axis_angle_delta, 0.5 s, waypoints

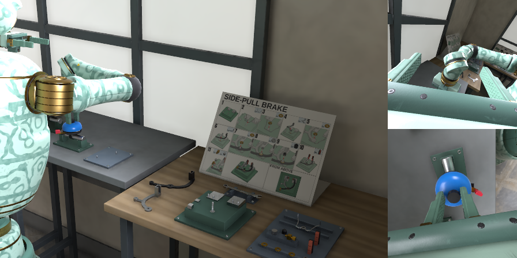R 443 -20 947, -1 1 -100, -98 19 1, 29. L 452 118 1223, 20 -98 -7, -97 -20 12, 110. Base. Camera -1048 -1131 1647, 86 35 -37, 39 -92 2

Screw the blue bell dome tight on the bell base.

right position: -0.1 0.1 0.1; rotation: 0.01 -0.02 1.00 34.9
left position: 0.0 0.1 0.0; rotation: -0.47 -0.88 -0.08 0.1
